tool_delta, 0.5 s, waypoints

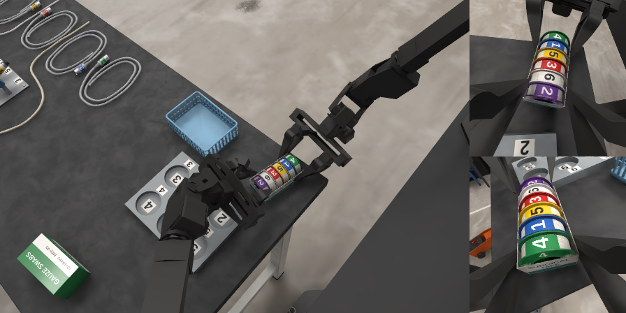R 70 694 361, -65 60 -46, -58 -1 81, 52. L 1 661 310, 56 72 42, 58 3 -81, 45. Camera 1512, -6 87 49, 100 7 0

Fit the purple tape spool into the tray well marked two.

R500500500500500500497 L492500508
